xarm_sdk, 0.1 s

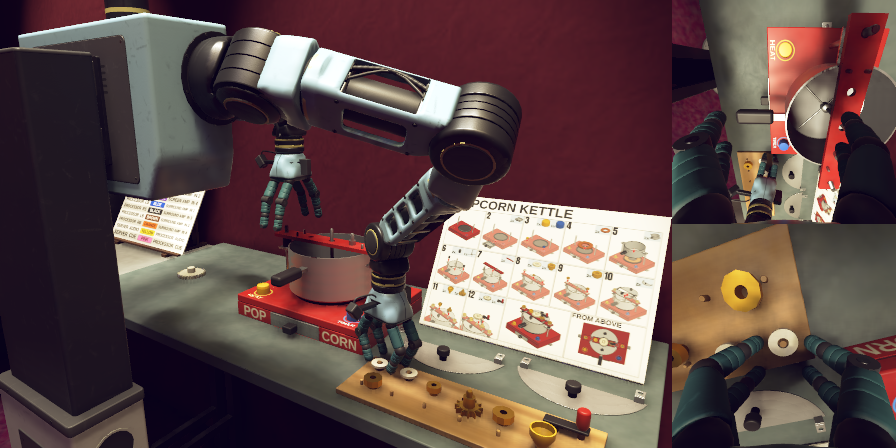R 306 -297 846, 0 0 -100, 27 96 0, 39, tips 19 -28 131, 19 28 131, -19 28 131, -19 -28 131. L 364 -35 1062, 0 -1 -100, 100 0 0, 112, tips 19 66 131, 19 -66 131, -19 -66 131, -19 66 131. Base. Camera -400 -687 1301, 79 56 -25, 57 -82 -1
right.set_servo_cartesian([306.3, -296.9, 846.2, 180.0, -0.2, 164.3])
right.set_gripper_position(301)
right.move_thumb(18.5, -27.8, 130.9)
right.move_index(18.6, 27.9, 131.1)
right.move_middle(-18.6, 27.9, 130.8)
right.move_ring(-18.6, -28.5, 130.7)
left.set_servo_cartesian([363.8, -34.9, 1062.3, -179.9, 0.4, 89.8])
left.set_gripper_position(850)
left.move_thumb(18.6, 65.7, 131.4)
left.move_index(18.6, -66.2, 130.8)
left.move_middle(-18.6, -66.4, 131.3)
left.move_ring(-18.6, 66.1, 131.2)
base.move(0.0, 0.0, 0.0)

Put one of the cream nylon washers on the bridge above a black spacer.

right.set_servo_cartesian([307.2, -296.8, 846.4, 180.0, -0.2, 164.3])
right.set_gripper_position(289)
right.move_thumb(18.5, -25.4, 130.9)
right.move_index(18.6, 25.5, 131.1)
right.move_middle(-18.6, 25.9, 130.8)
right.move_ring(-18.6, -23.5, 130.6)
left.set_servo_cartesian([363.8, -34.8, 1062.4, -179.9, 0.4, 89.8])
left.move_thumb(18.6, 65.3, 131.7)
left.move_index(18.6, -65.8, 131.0)
left.move_middle(-18.6, -66.4, 131.4)
left.move_ring(-18.6, 65.9, 131.4)
